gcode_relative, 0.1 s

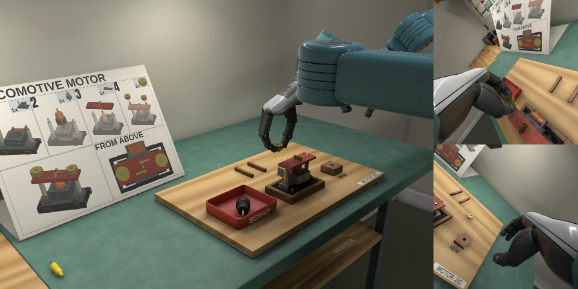R 468 -212 171, 0 0 -100, 99 -15 0, 42, tips 15 18 124, 24 76 126, 7 75 125. L 543 48 139, 1 -1 -100, -42 -91 1, 17, tips 15 -31 124, 23 -63 125, 6 -63 125. Base. Camera 114 822 472, 57 -74 -36, -79 -61 1

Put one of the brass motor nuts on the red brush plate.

T1 G91 G1 X0.0 Y0.0 Z0.0 A0.0 B0.0 C0.0 S42.0
T2 G91 G1 X-6.9 Y-0.8 Z-2.6 A0.1 B-0.1 C3.7 S2.1
